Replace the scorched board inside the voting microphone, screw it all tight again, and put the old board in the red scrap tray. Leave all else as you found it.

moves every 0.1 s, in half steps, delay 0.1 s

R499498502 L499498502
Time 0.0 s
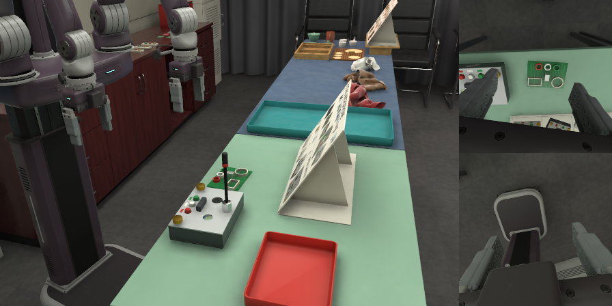C526 R409605493501600500450500414094e384483504 L469600530500600500550500587094e437489562

B502498502
B508492508
R498500499 B517484516
B525476524
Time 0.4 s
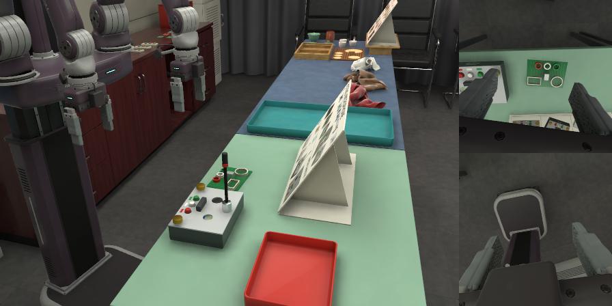C526 R412604490501600499452500412094e387483500 L470599529500600500548500588094e439489559

B533470530
B539464536
B544460541
L500500500 B547457544
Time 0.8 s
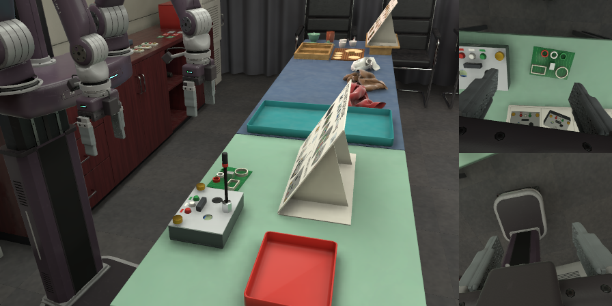C526 R427605474501600500461500408094e401483482 L481600518500600500538500592094e446489546

B549456545
B549456546
B547458544
B544460541
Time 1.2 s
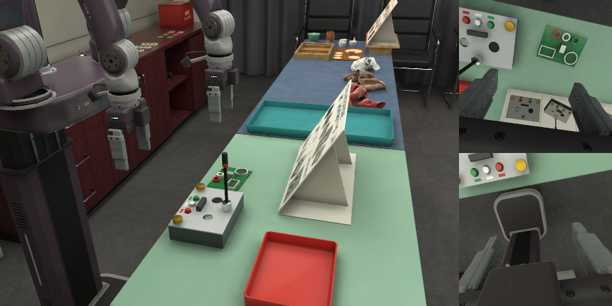C526 R449605456501600500474500403094e421483461 L496600507500600500526500597094e457489531

B540464537
B534469532
B526475525
B518482518
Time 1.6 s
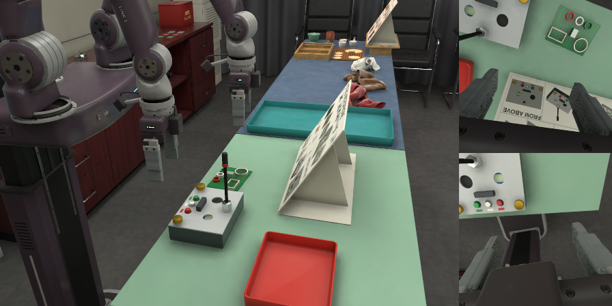C526 R466605446501600500483500401094e437483448 L508600501500600500516500599094e466488521

B510491509
hold
hold
hold
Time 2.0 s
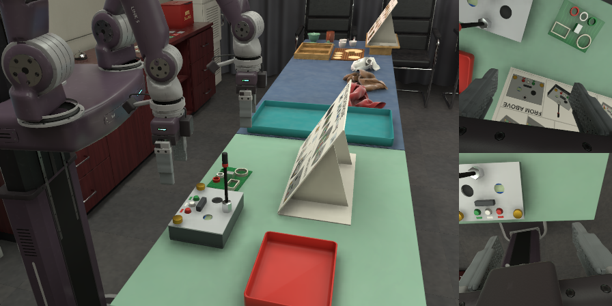C526 R468605445501600500485500401094e440483446 L509600501500600500514500599094e468488520

hold
hold
hold
hold
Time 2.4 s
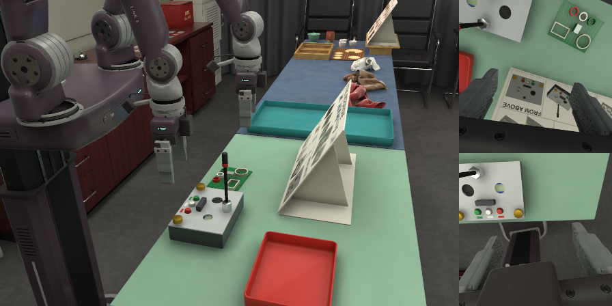C526 R468605444501600500485500401094e441483446 L510600501500600500514500599094e468489519

hold
R488502488500532500460 L491498490500536500460
R477506473500564500460 L487500475500574500460
R470508463500584500460 L482500464500594500460
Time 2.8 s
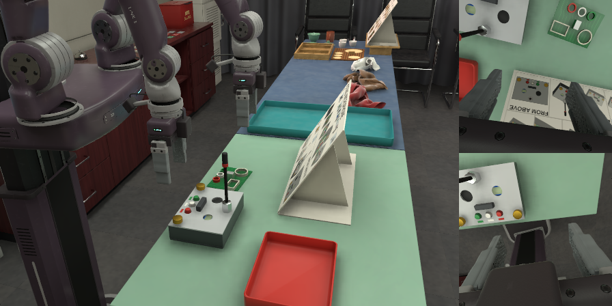C526 R466606442501600500462501407055e440483444 L508600498500600500540500592054e468489518

R465510459500594500485 L481500462500600500482
R463510458500598500500 L481500464500602500500
R462510460499598502500 L480500465498602499500
R465510459497598501500 L482500466498600499500
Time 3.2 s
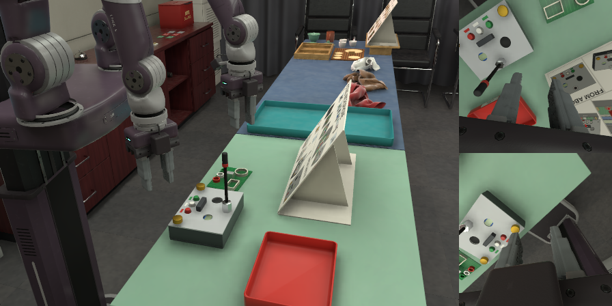C526 R459608432501600501411501455040e439484438 L505600490500600500592500539036e466489514

R465510459497598501500 L482500466500600500500
R465510459497598501500 L482500466500602500500
R465508459497598501500 L482498466500602500500
R465508459499598502500 L482500466500600500500
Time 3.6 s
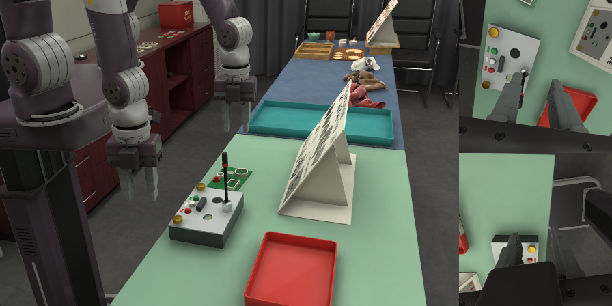C526 R452611423500600500404500527040e437485431 L501600482500600501593500464036e464490509

R465508459500598500500 L482500466498602499500
R468508463498588499500 L480500465498602499500
R474506469497572501500e494506474 L480500465500602500500
R483504484497542501500e498506484 L482500466500600500500
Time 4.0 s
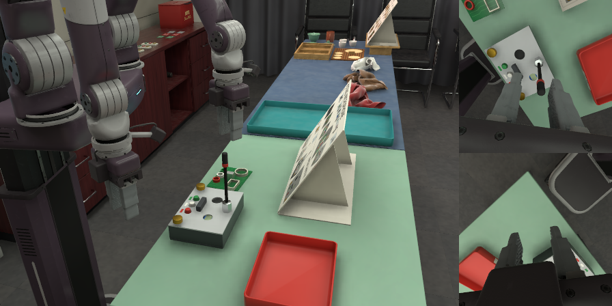C526 R445613415500600501440500580040e434487424 L497601474500600501542500409036e462491505

Re500502496 L484500467499600502500
L483498469499596502500
L485500474498582499500
R499498502500500500500 L489500485498550499500
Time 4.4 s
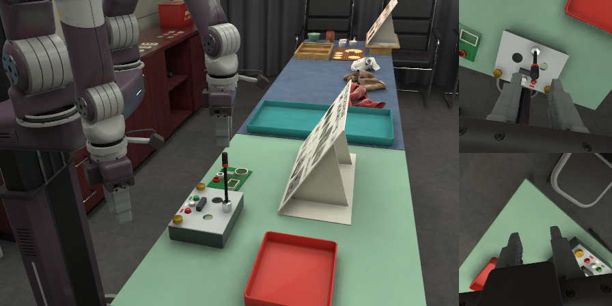C526 R445613414500600500445500584040e434487423 L494601467500600501474501403036e460493501

hold
hold
R498498504
hold
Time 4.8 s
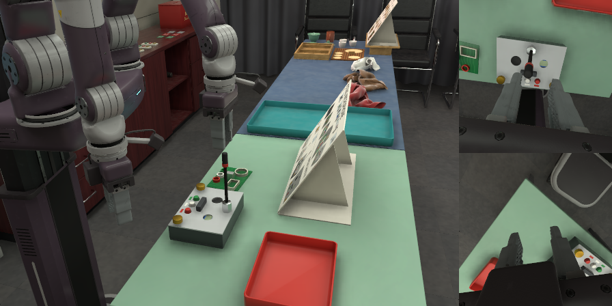C526 R445613414500600500445500584040e434487423 L494601466500600500467500406036e460493501

hold
R497498503 L497496503
R496496505 L496496505
hold
hold
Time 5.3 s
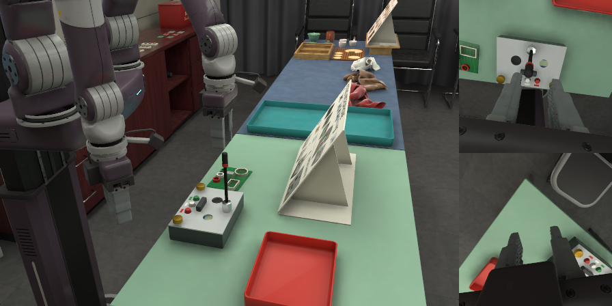C526 R445613414500600500445500584040e434487423 L493601467500600500467500406036e460492501

hold
L504516510
L507536518
L505548515
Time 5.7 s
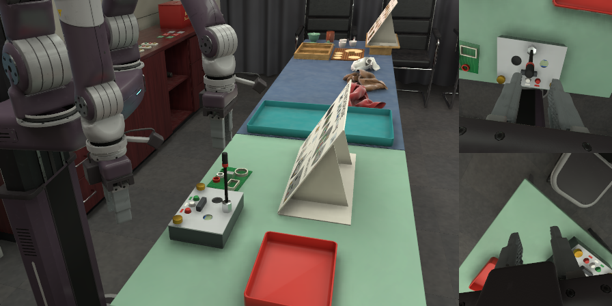C526 R444613414500600500445500584040e434487423 L494604468500600500467500406036e461495501

L501552507
L500548504
L498540504
L497522503
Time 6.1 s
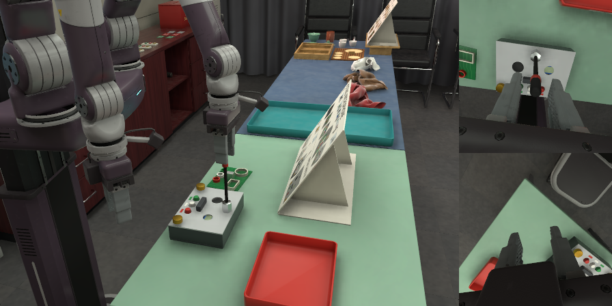C526 R445613414500600500445500584040e434487423 L495615469500600500467500406036e465501498

L497506501498502499464
hold
L498498504500500500500
L498498504
